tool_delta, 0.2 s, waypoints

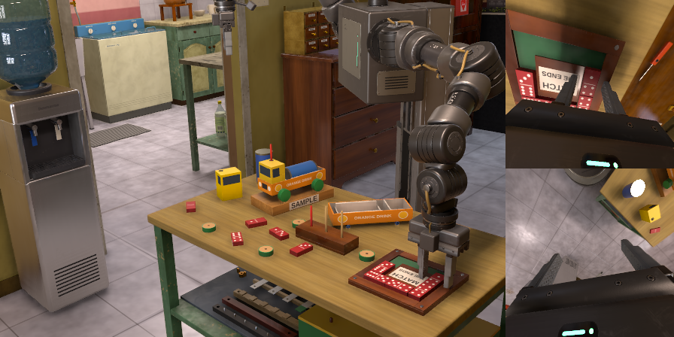R -94 271 1918, 0 100 0, 10 0 -99, 110. L 348 637 1060, 0 100 0, 69 0 -72, 46. Base. Camera 666, -2 34 94, 100 5 0

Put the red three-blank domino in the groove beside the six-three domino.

R500500500 L500498486500500501500
